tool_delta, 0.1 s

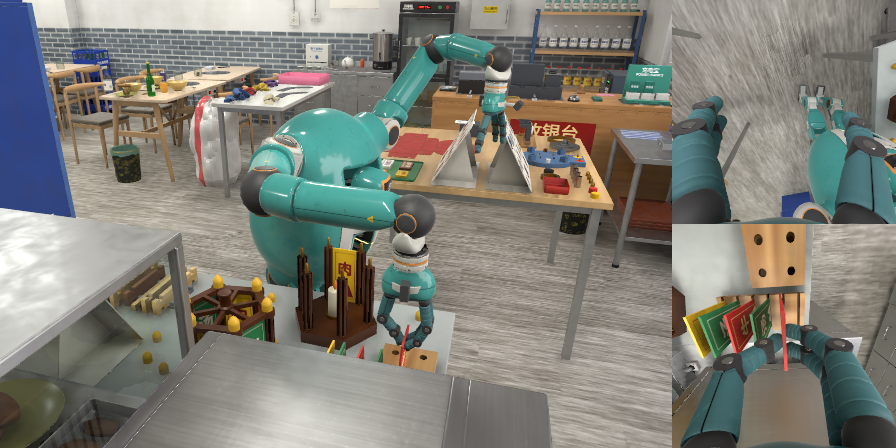R 123 554 786, 0 100 1, 96 0 -28, 0, tips 0 -7 144, 12 7 146, -12 7 146. L 447 386 1515, 0 100 0, -62 0 -78, 126, tips 0 75 145, 12 -74 147, -12 -74 147. Base. Camera 756, 0 39 92, 100 0 0

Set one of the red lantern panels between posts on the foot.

R537491480500500500500t500530480i500476486m500476486 L500500500 B500500500
